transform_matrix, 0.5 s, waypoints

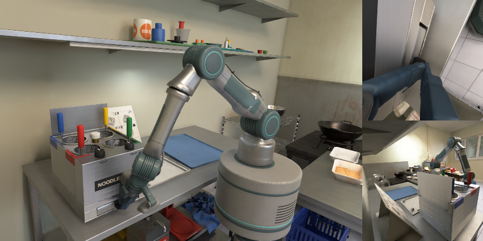R 131 557 43, 51 12 -85, -83 -19 -52, 0. Base. Camera -630 805 602, 82 -51 -27, -51 -86 6
matrix: 0.228 -0.830 0.509 0.131 -0.974 -0.194 0.119 0.557 0.000 -0.523 -0.852 0.043; gripper: 0.000
base: 0.000 0.000 0.000

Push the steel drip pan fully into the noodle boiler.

matrix: 0.209 -0.841 0.498 0.102 -0.978 -0.170 0.123 0.550 -0.019 -0.513 -0.858 0.068; gripper: 0.040
